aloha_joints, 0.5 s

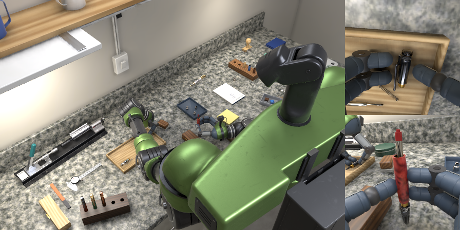R joints 23 3 81 88 -90 -3, 614 -215 61, 89 46 -5, 46 -89 0, 9, tips 0 -13 129, 12 13 130, -12 13 130. L joints -14 47 41 38 -74 106, 713 -4 6, 0 0 -100, 15 -99 0, 21, tips 0 20 130, 12 -19 131, -12 -18 131. Torso joints 683. Base. Camera -263 502 1206, 60 -40 -70, -56 -83 -1
[-0.244, 0.815, 0.708, 0.667, -1.285, 1.849, 0.17, 0.000, 0.020, 0.130, 0.012, -0.019, 0.131, -0.012, -0.018, 0.131, 0.409, 0.061, 1.417, 1.533, -1.579, -0.061, 0.07, 0.000, -0.013, 0.129, 0.012, 0.013, 0.130, -0.012, 0.013, 0.130, 0.683, 0.000, 0.000, 0.000]

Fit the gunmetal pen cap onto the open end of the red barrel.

[-0.243, 0.818, 0.695, 0.668, -1.278, 1.843, 0.09, 0.000, 0.014, 0.129, 0.012, -0.014, 0.131, -0.012, -0.013, 0.131, 0.409, 0.062, 1.416, 1.533, -1.579, -0.061, 0.00, 0.000, -0.009, 0.127, 0.012, 0.009, 0.129, -0.012, 0.009, 0.129, 0.683, 0.000, 0.000, 0.000]
